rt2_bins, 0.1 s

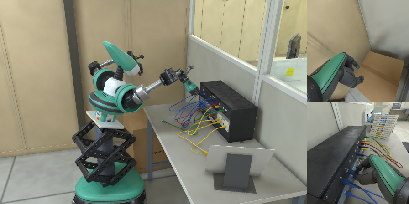R 660 -254 949, 61 -20 -77, -31 -95 0, 0, tips 15 40 124, 16 56 125, 6 44 69, -10 41 61, -21 40 55. L 490 345 963, 14 -17 -98, -76 -65 0, 14, tips 15 -27 124, 15 -68 126, 6 -43 74, -10 -40 66, -21 -39 59. Base. Camera -694 -1769 1776, 48 77 -41, 85 -53 0

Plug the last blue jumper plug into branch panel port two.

0 130 127 128 128 128 128 255 128 128 128 128 126 127 128 128 128 128 128 128 128 128 128 128 128 128 128 128 128 218 128 128 128 128 128 128 128 128 128 128 128 128 128 128 128 128 128 128
